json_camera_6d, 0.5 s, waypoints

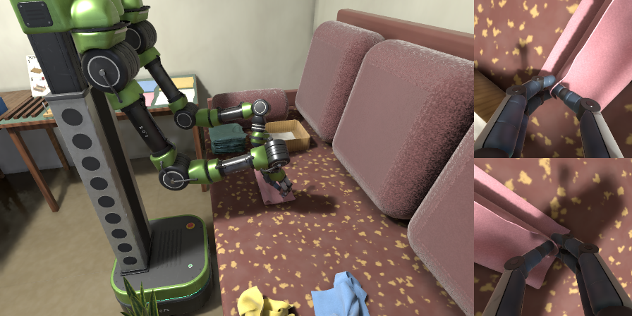R 181 129 1094, 44 69 57, 67 17 -72, 0, tips 0 -6 145, 12 5 148, -12 2 147. L 152 2 1292, 44 79 43, -77 58 -27, 0, tips 0 4 145, 12 -5 147, -12 -3 146. Base. Camera 1454, -5 -84 -55
{"right": {"position": [0.181, 0.129, 1.094], "rotation": [0.594, -0.703, 0.391, 0.672, 0.166, -0.722], "gripper": 0.000, "thumb": [0.000, -0.006, 0.145], "index": [0.012, 0.005, 0.148], "middle": [-0.012, 0.002, 0.147]}, "left": {"position": [0.152, 0.002, 1.292], "rotation": [0.463, 0.207, -0.862, -0.766, 0.582, -0.272], "gripper": 0.000, "thumb": [0.000, 0.004, 0.145], "index": [0.012, -0.005, 0.147], "middle": [-0.012, -0.003, 0.146]}, "base": [0.000, 0.000, 0.000]}

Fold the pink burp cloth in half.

{"right": {"position": [0.192, 0.138, 1.101], "rotation": [0.606, -0.685, 0.404, 0.679, 0.181, -0.711], "gripper": 0.000, "thumb": [0.000, 0.021, 0.128], "index": [0.012, -0.019, 0.135], "middle": [-0.012, -0.020, 0.134]}, "left": {"position": [0.163, 0.011, 1.301], "rotation": [0.467, 0.209, -0.859, -0.771, 0.572, -0.280], "gripper": 0.000, "thumb": [0.000, -0.022, 0.129], "index": [0.012, 0.016, 0.135], "middle": [-0.012, 0.018, 0.135]}, "base": [0.000, 0.000, 0.000]}
